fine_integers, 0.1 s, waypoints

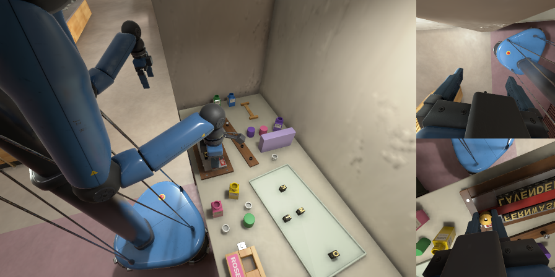R 311 -205 48, 0 0 -100, 49 87 0, 26. L 300 329 143, 1 1 -100, -56 -83 -1, 94. Base. Camera 91 -536 629, 34 57 -75, 82 -57 -6
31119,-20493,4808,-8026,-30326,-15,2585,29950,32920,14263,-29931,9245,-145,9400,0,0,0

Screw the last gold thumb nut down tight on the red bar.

31074,-20434,4891,-17120,-26291,-35,0,29985,32918,14277,-29897,9221,-120,9400,79,2,2
